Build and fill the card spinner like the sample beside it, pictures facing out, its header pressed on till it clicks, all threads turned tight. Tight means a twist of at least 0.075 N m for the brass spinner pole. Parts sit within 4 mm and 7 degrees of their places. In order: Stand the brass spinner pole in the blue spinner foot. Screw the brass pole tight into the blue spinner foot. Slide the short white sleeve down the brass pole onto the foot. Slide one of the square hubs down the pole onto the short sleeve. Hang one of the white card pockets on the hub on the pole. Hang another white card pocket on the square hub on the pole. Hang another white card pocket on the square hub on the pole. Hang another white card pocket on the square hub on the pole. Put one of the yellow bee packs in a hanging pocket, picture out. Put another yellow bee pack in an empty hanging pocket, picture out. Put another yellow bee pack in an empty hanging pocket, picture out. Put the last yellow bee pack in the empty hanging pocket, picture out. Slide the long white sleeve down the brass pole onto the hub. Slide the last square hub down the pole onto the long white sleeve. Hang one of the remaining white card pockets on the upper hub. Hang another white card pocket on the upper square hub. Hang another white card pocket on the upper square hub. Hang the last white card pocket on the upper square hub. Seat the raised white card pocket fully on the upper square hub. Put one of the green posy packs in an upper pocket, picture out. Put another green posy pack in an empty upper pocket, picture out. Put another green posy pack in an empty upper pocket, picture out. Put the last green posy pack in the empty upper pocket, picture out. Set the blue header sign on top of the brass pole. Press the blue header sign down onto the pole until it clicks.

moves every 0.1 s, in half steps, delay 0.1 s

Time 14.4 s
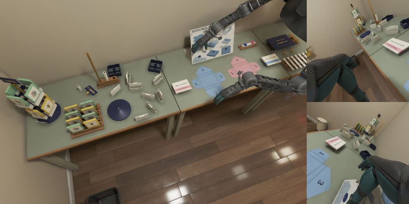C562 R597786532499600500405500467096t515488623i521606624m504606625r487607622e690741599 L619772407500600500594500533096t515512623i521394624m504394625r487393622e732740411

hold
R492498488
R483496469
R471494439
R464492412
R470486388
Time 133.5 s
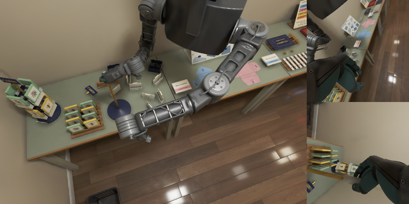C562 R431708408436555554434497425018t516529625i524561625m506564624r490543556e491717482 L486698317490596474466472410023t515472625i524434626m506434625r490460566e558643346

R500512500
R500512500
R500512500
R500500500t504513496
Rt505514496
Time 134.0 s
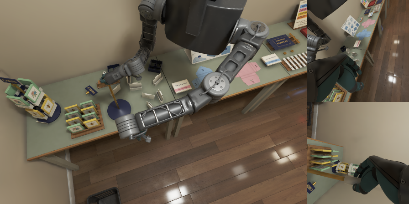C562 R431710408436555553434497425018t513529624i524561625m506564624r490543556e491717483 L486698317490596474466472410023t515472625i524434626m506434625r490460566e558643346

R501498502i498491498m500498500
Rt504513497i498490497
hold
hold
R500494500t503510497i498491497m500499499e489500499
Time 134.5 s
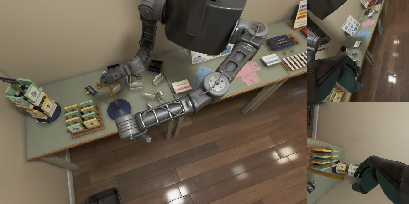C562 R431710408436555553434497425018t515530624i524562626m506565624r490543556e491717483 L486698317490596474466472410023t515472625i524434626m506434625r490460566e558643346

R500488500e481498499
Re483498498
R500494500m500499500
hold
hold
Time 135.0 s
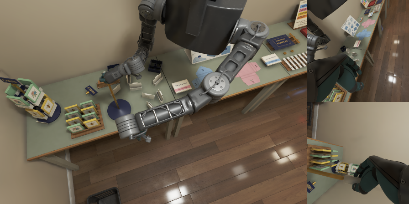C562 R431708408436555553434497425018t515530624i524562626m506565624r490543556e489717483 L486698317490596474466472410023t515472625i524434626m506434625r490460566e558643346

hold
R498502501498500501500
R498502501496500501500
R498504501494500502500
R500506500
R501510502
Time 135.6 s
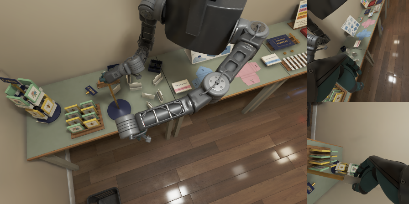C562 R431709408436556552434495425018t515530624i524562626m506565624r490543556e489716484 L486698317490596474466472410023t515472625i524434626m506434625r490460566e558643346

R501512502
R500512500
R500512500
R500498500t504512497i498491497m500498499
R501496502500500500500t506512497
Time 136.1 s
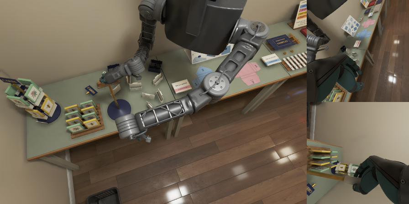C562 R431711408436556552434494425018t514530624i524561625m506565624r490543556e490716485 L486698317490596474466472410023t515472625i524434626m506434625r490460566e558643346

hold
Rt504512497i499490497
Rt502512497m500499500
hold
R500498500t502510497i499491497m500500501
